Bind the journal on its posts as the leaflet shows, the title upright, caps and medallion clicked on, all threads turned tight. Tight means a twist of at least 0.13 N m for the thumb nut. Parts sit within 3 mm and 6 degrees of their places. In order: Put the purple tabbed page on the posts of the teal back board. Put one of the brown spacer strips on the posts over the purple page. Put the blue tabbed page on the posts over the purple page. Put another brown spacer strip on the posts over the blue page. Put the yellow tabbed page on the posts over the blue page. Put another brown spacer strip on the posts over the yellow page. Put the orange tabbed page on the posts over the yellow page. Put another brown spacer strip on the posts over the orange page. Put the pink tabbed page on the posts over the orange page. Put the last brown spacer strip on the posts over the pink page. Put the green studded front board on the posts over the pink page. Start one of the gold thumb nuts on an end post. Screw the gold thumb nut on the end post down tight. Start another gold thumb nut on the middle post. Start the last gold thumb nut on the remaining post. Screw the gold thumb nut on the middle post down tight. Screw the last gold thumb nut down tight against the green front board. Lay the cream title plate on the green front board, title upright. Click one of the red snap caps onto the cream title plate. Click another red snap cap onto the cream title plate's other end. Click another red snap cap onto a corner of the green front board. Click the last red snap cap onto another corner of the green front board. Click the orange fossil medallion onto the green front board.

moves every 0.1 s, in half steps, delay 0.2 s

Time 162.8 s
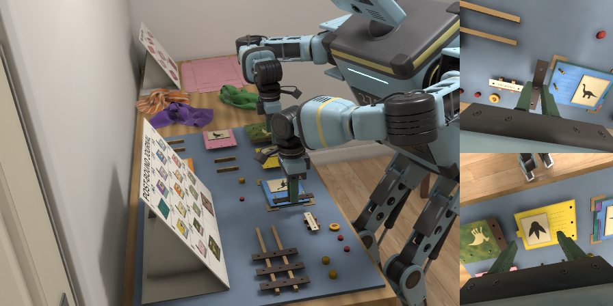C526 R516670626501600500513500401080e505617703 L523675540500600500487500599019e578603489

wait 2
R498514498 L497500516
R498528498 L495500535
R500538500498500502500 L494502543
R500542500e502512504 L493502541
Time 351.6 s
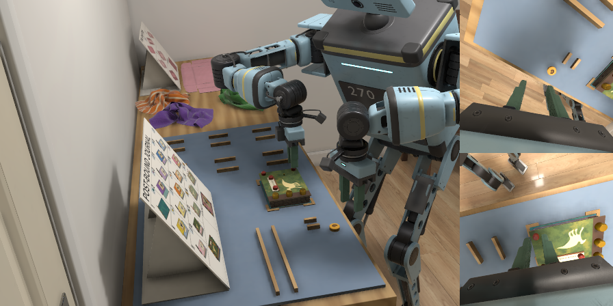C526 R528675585500600500514500401023e484617649 L554665512500600500459500591040e631602504

hold
R500502500
R500508500
R500512500
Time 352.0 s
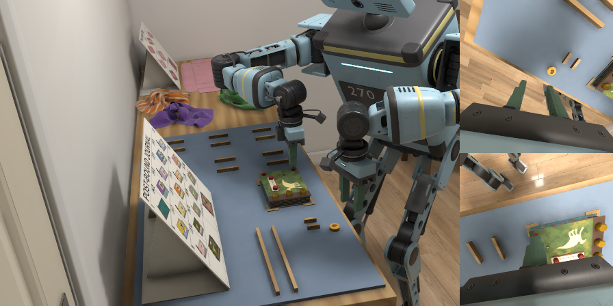C526 R528675585500600500514500401000e484618649 L554665512500600500459500591040e631602504

R500514500
R500514500
R500512500
R500516500
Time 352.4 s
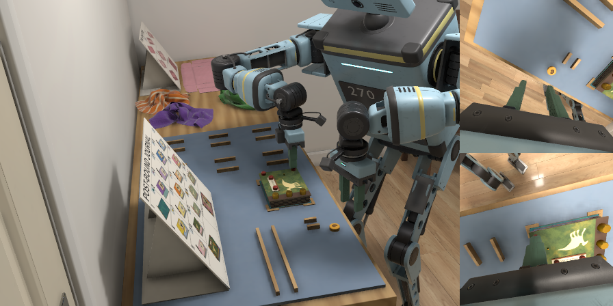C526 R528677585500600500514500401000e484619649 L554665512500600500459500591040e631602504

hold
hold
R500504502 L498502500500522500500
R500494502 L496504502500544500500
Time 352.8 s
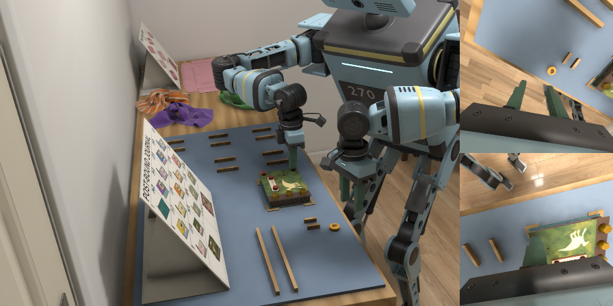C526 R528677585500600500514500401000e484619649 L554665512500600500459500591040e631602504

R500486502 L494506504500552500500
R500478502 L493508507500552500500
R495466508 L489514509500552500500
R487458515500500500540 L487518511500552500500
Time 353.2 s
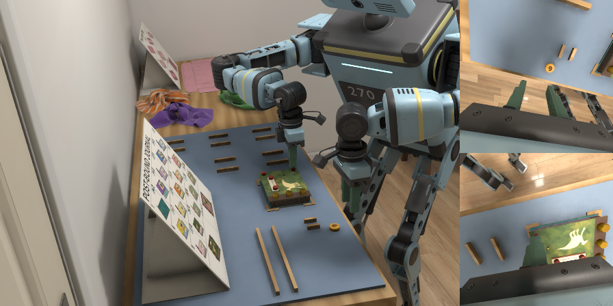C526 R528675585500600500514500401000e484618649 L553666513500600500494500600040e630603504

R478464530500500500540 L487518513500550500500
R468476547500500500540 L487516513500550500500
R457488564500498500540e483488578 L487516513500552500500e482504502
R448496577500500500540e484490594 L487516511500552500500e484502505
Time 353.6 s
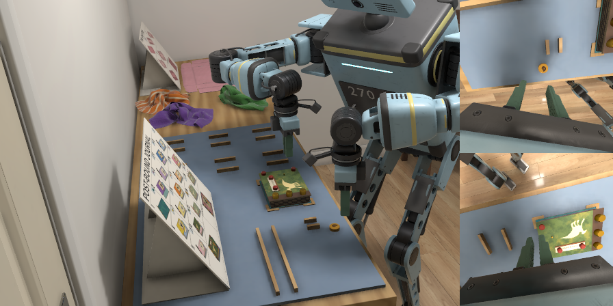C526 R523667592500600500514500401026e482614657 L550670515499600500533500595040e626606504

R445498581500500500539 L489514509500552500500
R445498581 L489514509500552500500
R445498581502500500500 L493512509500550498500
R445498579 L495508506500548498500
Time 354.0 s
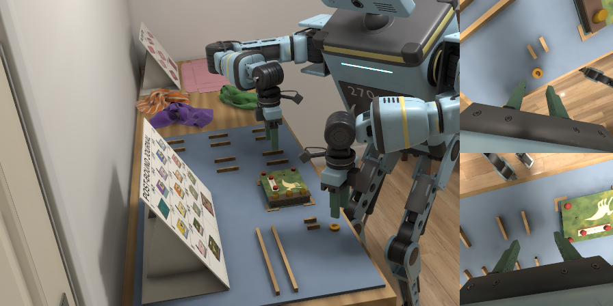C526 R513666607500600499515499401077e479613674 L548673517499600500563500577040e624606505

R450498573 L496504502500540500500
R457500564 L498504502500530500500
R466500551 L500502500500516500500
R473498538
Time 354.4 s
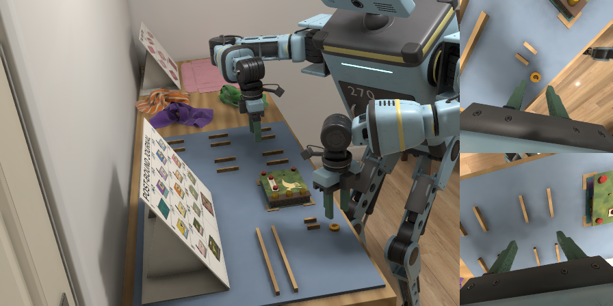C526 R501666625500600500515500401080e483613700 L547674519500600500586500551040e622608505

R482498524
R489500513 L500500500
hold
hold
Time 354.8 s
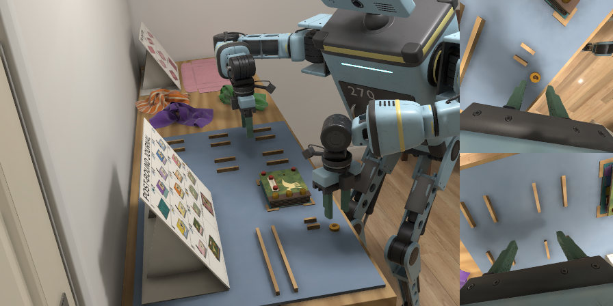C526 R496666631500600500515500401080e485613707 L547674519500600500587500549040e622608505

hold
L498512500500498500500
L496524500
L496532500500498500500
L496534500500496500500
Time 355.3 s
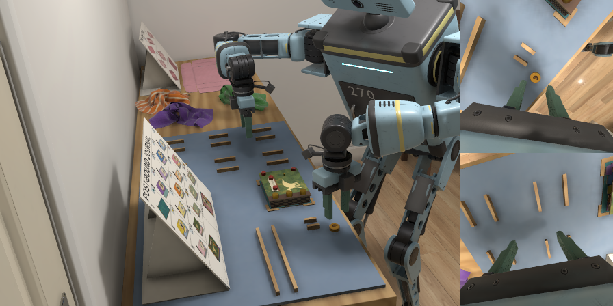C526 R496666631500600500515500401080e485613708 L546676519500600500587500550040e621609506

L496532500
L498528500
L500518500
L500512500
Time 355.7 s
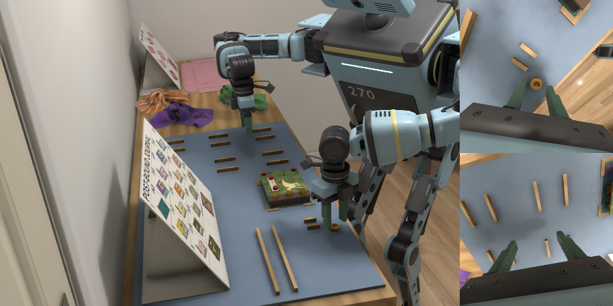C526 R496666631500600500515500401080e485613708 L545683519500600500586500551040e620613506

hold
L500504500
L500502500500500500473
hold
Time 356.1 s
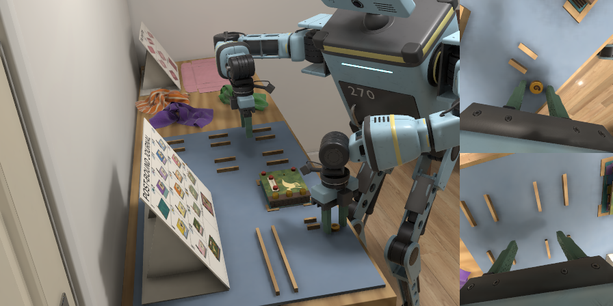C526 R496666631500600500515500401080e485613708 L545685519500600500586500551040e620614506

hold
hold
hold
hold
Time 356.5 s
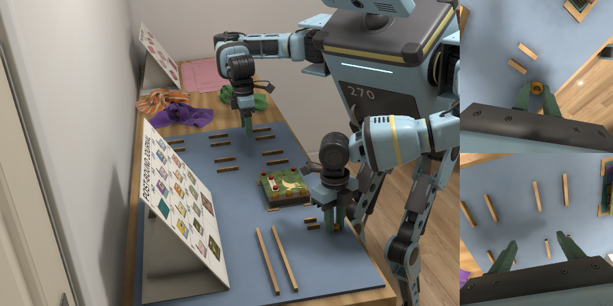C526 R496666631500600500515500401080e485613707 L545686519500600500586500551023e620614506

L500492500
L498484502
L497472508e500482500
Re500492502 L492464519e492474503
L485460535
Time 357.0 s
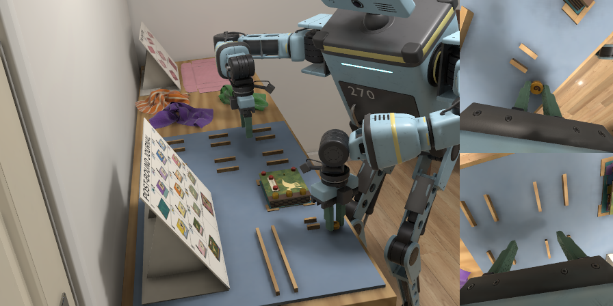C526 R496666631500600500515500401080e485613707 L545682519500600500586500551023e620612506

L480462550
L472470567
L465480581
L463492587
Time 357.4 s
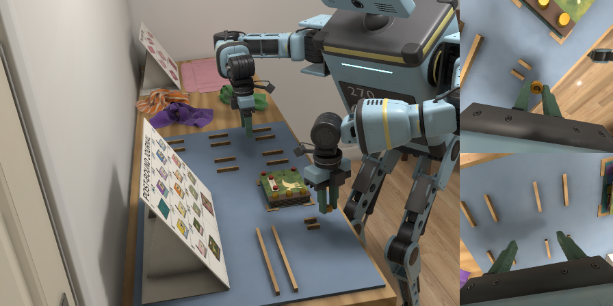C526 R496666631500600500515500401080e485612708 L541674530500600500586500551023e614608508

L463498587
L463500587
L463500585
L463500585500502502500e443496543
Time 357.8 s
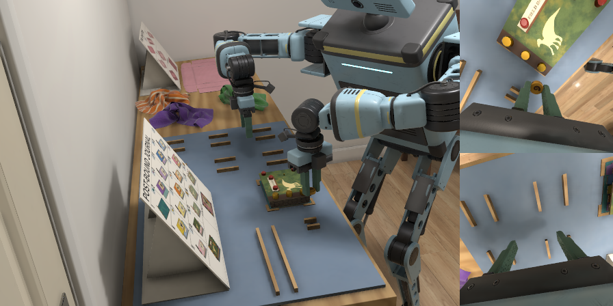C526 R496666631500600500515500401080e485612707 L533673549500600500586500551023e602607515

L465500585e444492547
L469500579
L472500569
L477498554
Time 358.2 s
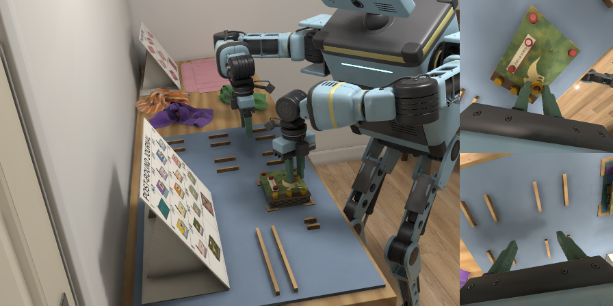C526 R496666631500600500515500401080e485612707 L526673566500600500586500550023e592607523

R500500500 L483500542
L490500525
L495500512
L497500506
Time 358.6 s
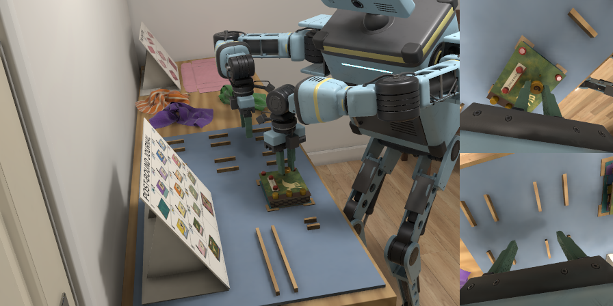C526 R496666631500600500515500401080e485612708 L522673577500600500586500550023e584607531

hold
hold
hold
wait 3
L499506506500504500500
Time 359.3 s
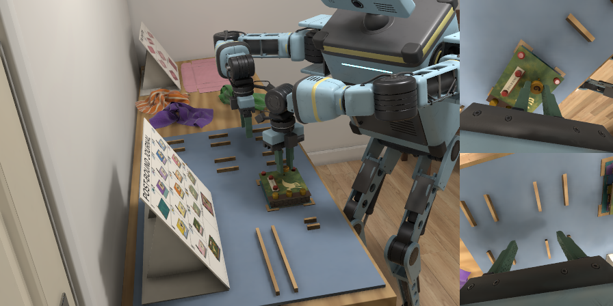C526 R496666631500600500515500401080e485612708 L521673578500600500586500550023e583607532

L497512512500508500500
L497516512500508500500
L499514508500506500500
L500510504
L500508502
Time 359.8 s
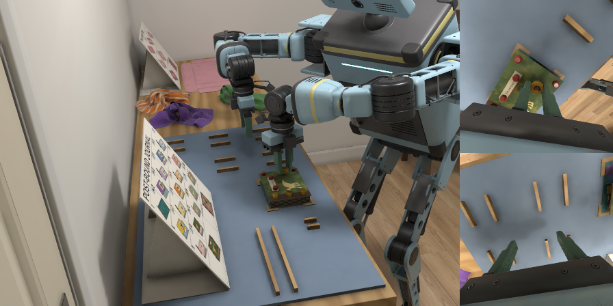C526 R496666631500600500515500401080e485612708 L521676580500600500589500546023e582609534

L500510500
L500510500
L500512500
L500512500
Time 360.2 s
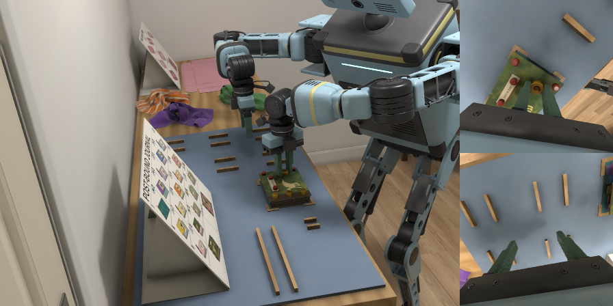C526 R496666631500600500515500401080e485612708 L521678580500600500589500546023e582610534

L500516500
L500520500
L500520500
hold
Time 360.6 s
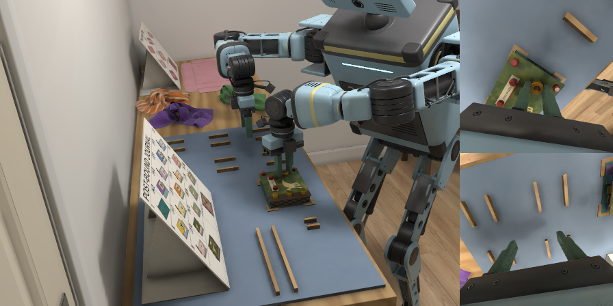C526 R496666631500600500515500401080e485612708 L521679580499600500589501546023e582611534

hold
L500510500
L500504500500500498510
L500502500
hold
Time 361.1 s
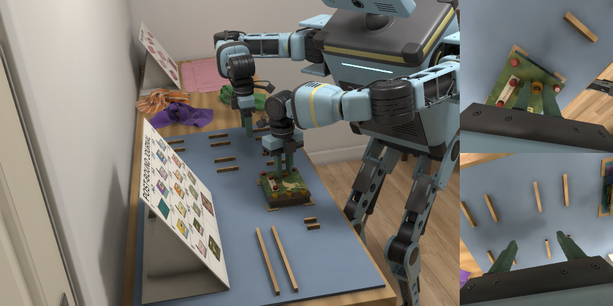C526 R496666631500600500515500401080e485612708 L521679580500600500589500546023e582611534

L502502502
L502500502
L502494502
L502486500
L508472497
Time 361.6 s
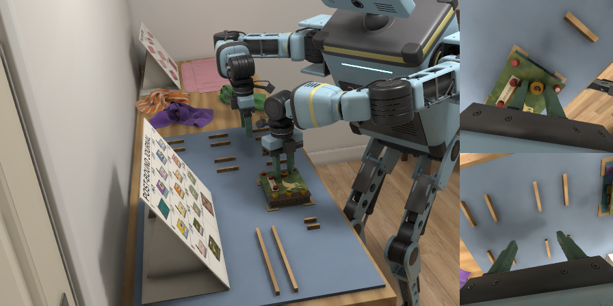C526 R496666631500600500515500401080e485612708 L521679580500600500589500546033e582610534

L520462496500500500540
L538456495500500500540
L555460491500500500540
L573468488500500500527
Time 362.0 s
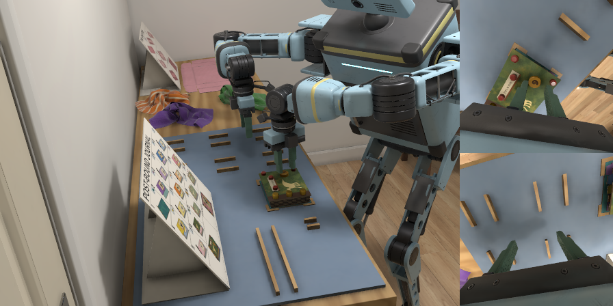C526 R496666631500600500515500401080e485612708 L524672580500600500589500545046e585606531

L589480486
L595488486
L593494486e558488455
L585498487e555490461
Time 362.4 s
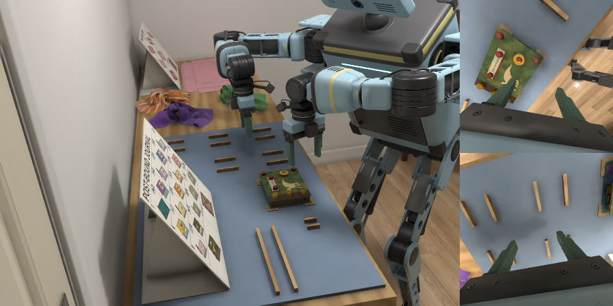C526 R496666631500600500515500401080e485612708 L541666577499600500589501545080e596602520

L575500488e551490467
L561498491
L546500494
L530504497502500498500
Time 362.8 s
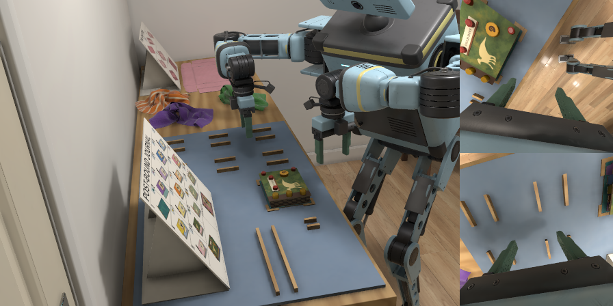C526 R496665631500600500515500401080e485611708 L559665574499600499589501545080e607599513

L516500497
hold
L502500500
hold
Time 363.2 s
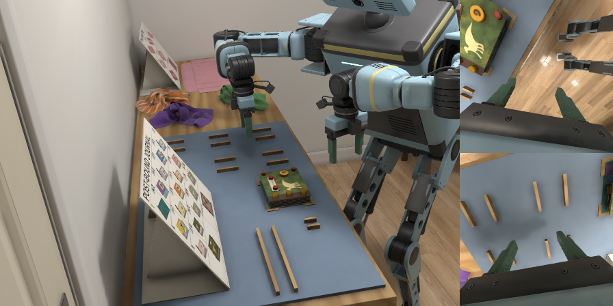C526 R496666631500600500515500401080e485612708 L565665573500600500589500546080e611600511

hold
hold
hold
hold
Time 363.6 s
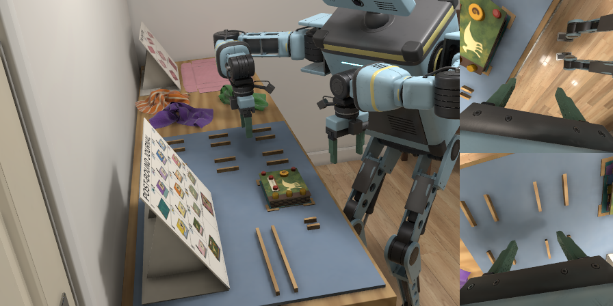C526 R496666631500600500515500401080e485612708 L565665573500600500589500546080e610600511

hold
hold
hold
hold
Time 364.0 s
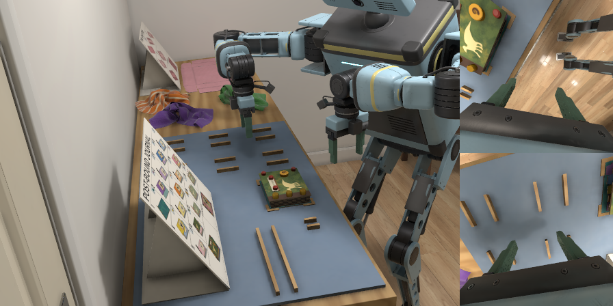C526 R496666631500600500515500401080e485612708 L565665573500600500589500546080e610600511

done
